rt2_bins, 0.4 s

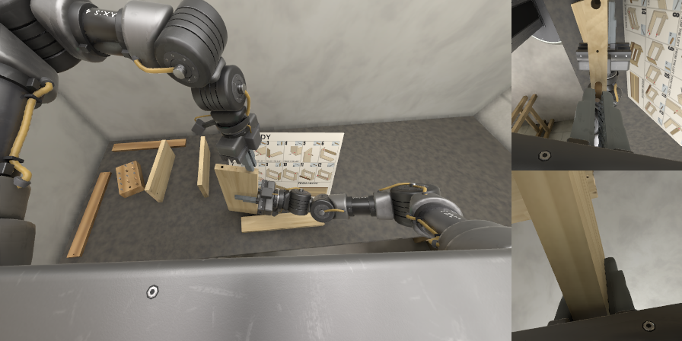R 394 47 168, 17 98 1, -98 17 0, 18. L 386 2 360, -12 -23 -97, 91 -42 -1, 6. Base. Camera 118 -3 763, 53 -2 -85, -3 -100 0

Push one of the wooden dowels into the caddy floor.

0 128 128 128 128 128 128 254 129 128 125 128 128 128 255 128 128 128
